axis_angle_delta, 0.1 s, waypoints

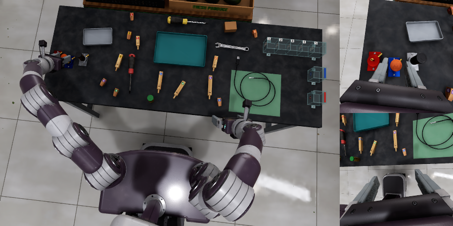R 301 -253 225, 36 20 -91, 13 -98 -16, 94. L 562 521 73, 59 -10 -80, -17 -99 0, 44. Base. Camera 134 -57 1201, 17 3 -98, 9 -100 -2

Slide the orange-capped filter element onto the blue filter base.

right position: 0.0 0.0 0.0; rotation: 0.62 -0.78 -0.02 0.1
left position: 0.1 0.1 0.0; rotation: -0.26 0.09 -0.96 0.3; gripper: 4.9
base: 0.0 0.0 0.0
